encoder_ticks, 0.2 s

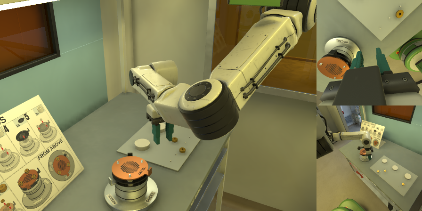R joints -71 67 109 117 -60 -85 -5, 652 33 143, 1 0 -100, -72 -69 -1, 35. Torso joints 551. Base. Camera 397 835 688, 29 -85 -45, -95 -32 0
1238,2811,3291,3384,1360,1084,1988,35,551,0,0,2048

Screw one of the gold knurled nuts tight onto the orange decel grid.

1269,2765,3277,3379,1392,1051,1863,35,551,0,0,2048
